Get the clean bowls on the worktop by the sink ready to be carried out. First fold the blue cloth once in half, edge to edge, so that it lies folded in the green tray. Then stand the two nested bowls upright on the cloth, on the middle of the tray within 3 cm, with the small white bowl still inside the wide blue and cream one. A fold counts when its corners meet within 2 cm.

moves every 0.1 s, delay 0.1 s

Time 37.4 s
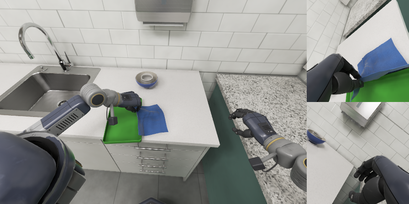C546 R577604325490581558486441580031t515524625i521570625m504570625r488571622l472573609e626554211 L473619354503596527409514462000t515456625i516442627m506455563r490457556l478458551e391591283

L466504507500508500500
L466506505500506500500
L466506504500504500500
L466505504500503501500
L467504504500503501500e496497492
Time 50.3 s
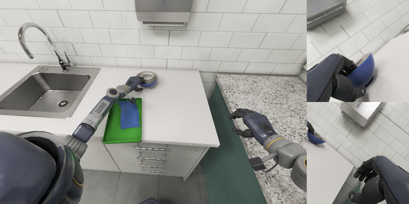C546 R577604325490581558486441580031t515524625i521570625m504570625r488571622l472573609e626554211 L479632414538575554457566439017t515469625i521436625m504437625r488437622l472431610e422612299

Lt500495500i500504500m500505500r500505500
Lt500495500i500504500m500505500r500506500
Lt500495500i500504500m500505500r500506500
Lt500495500i500504500m500505500r500506500
Lt500495500i500505500m500505500r500501499
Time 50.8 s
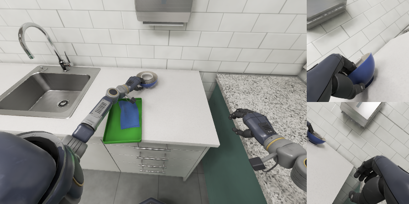C546 R577604325490581558486441580031t515524625i521570625m504570625r488571622l472573609e626554211 L479632414538575554457566439004t515462625i521442625m504444625r487444622l472432610e422612299

Lt500497499i500501500m499500500r500502499l500501500
Lt501485494i499506497m500502498r500503499
Lt503473488i499512495m500505497r501504499l501502499
Lt503471486i499515494m501507496r501505498l501503499
Lt503470485i499515493m501508496r501506498
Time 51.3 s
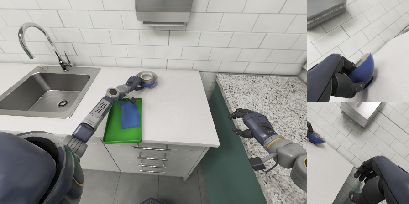C546 R577604325490581558486442580031t515524625i521570625m504570625r488571622l472573609e626554211 L479632414538575554457566439000t516459624i521444625m504446625r487445622l472433609e422612299

Lt503469483i499517492l500501500
hold
Lm500508496
Li499516493
hold
L500494499
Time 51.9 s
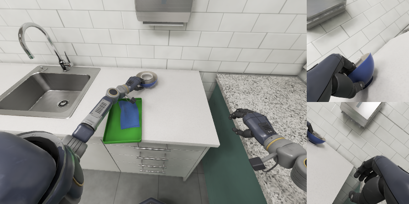C546 R577604325490581558486441580031t515524625i521570625m504570625r488571622l472573609e626553211 L479633414538575554457566439000t516459624i521444625m504446625r487445622l473434609e422612299

L500485499
L499475498500501499500e486487506
L499466497501502500500e482482508
L496462489502502500500e480484501
L492466478502502499500t499469484m501506497l500501500e478490490
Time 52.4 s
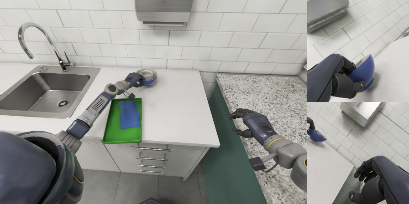C546 R577604324490581558486442580031t515524625i521570625m504570625r488571622l472573609e626553211 L479624414539575553456566439000t519459624i521444624m504448624r488447622l472434609e416607300

L487477466501502499500e478498477
L485488458501502499500t497470484i499516493e482508466
L484494454502502499500e488514459
L483496453501502499500e493515456
L483496454501502499500t496470484m500504498l500501500e497514455
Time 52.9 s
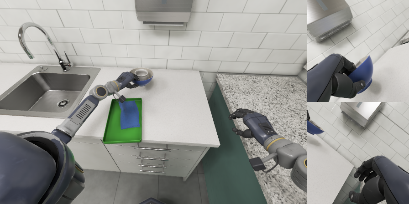C546 R577604325490581558486442580031t515524625i521570625m504570625r488571622l472573609e626553211 L472614396541575553454567441000t519458624i520444625m504449624r488449621l472435609e405606286

L483497454501503499500e501514455
L487497462e504511463
L493497476t495470485l500501500e504506478
L496497487
L496498490501501499500
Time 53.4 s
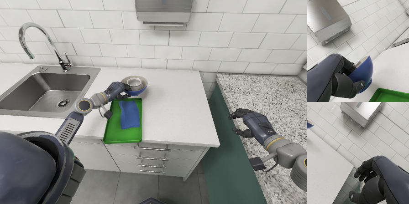C546 R577604325490581558486441580031t515524625i521570625m504570625r488571622l472573609e626554212 L465614376543574551453567442000t519458624i520444625m504449624r488449621l472436609e404612265

L496498489
L496498489501501500500t494470484r500503499l500501500
L496497489
L499492491503502499500e523517494
L500488493505502499500e558538500
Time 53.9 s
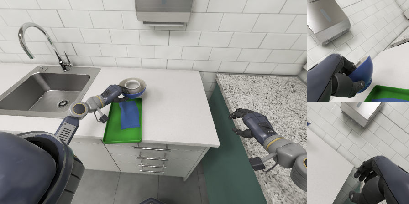C546 R577604325490581558486442580031t515524625i521570625m504570625r488571622l472573609e626554211 L463614371543575551452567443000t518458624i520444625m504448624r487449621l472437609e405613260

L496498487502500500500e583543501
L488505471499500500500t493470484i500517493l501501500e583531493
L483503458e572517491
L481498453501502499500e559508494
L483499454e546501498
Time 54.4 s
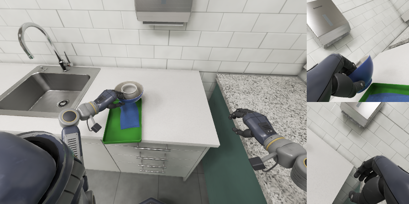C546 R577604325490581558486442580031t515524625i521570625m504570625r488571622l472573609e626553211 L458613359544574551452568444000t518458624i522444625m504448624r487449621l473438609e443630257

L487507464500502500500t492470483i497516493r501504498e534499499
L491516476500502500500e523498498
L495518488
L498513496t492470484i500517492r501503499
L498506499
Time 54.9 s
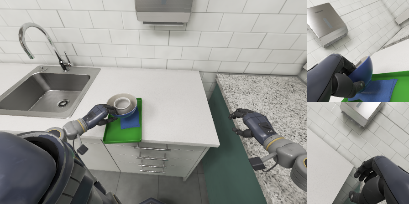C546 R577604325490581558486442580031t515524625i521570625m504570625r488571622l472573609e626554212 L453620343546574550451567445000t517458624i520444625m504448624r488449621l473438609e462630256

hold
Lt491470483i498515493
hold
L500499499
L500503498
